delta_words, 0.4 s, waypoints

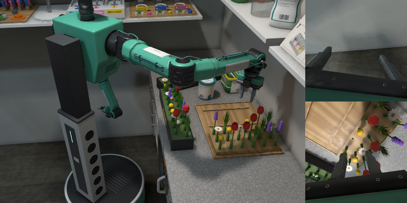R 440 777 1169, -1 100 -1, 77 0 -64, 42. L -396 1352 1864, -54 44 72, 75 64 16, 110. Base. Camera 1939, -1 56 83, 100 2 0

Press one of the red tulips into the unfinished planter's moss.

R right 37 down 34 near 46 cw 1 L right 0 B500500500
